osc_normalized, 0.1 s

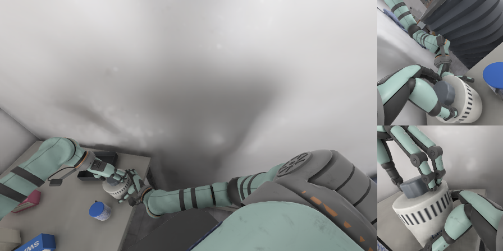R 410 61 827, 42 80 -42, 88 -47 0, 81, tips 12 -22 97, 18 100 97, 3 101 98. L 410 71 906, 0 0 -100, 58 81 0, 62, tips 13 -2 104, 18 -77 106, 3 -77 105. Base. Camera 84 -43 1460, 55 -38 -75, -54 -84 3

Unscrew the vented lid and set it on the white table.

[0.001, -0.002, 0.000, 0.000, 0.000, 0.000, -1.00, 0.000, 0.000, 0.000, 0.000, 0.000, 0.000, 0.000, 0.000, 0.000, -0.002, 0.002, 0.000, 0.008, 0.008, -0.314, -0.55, 0.000, 0.000, 0.000, 0.000, 0.000, 0.000, 0.000, 0.000, 0.000, 0.000, 0.000, 0.000]
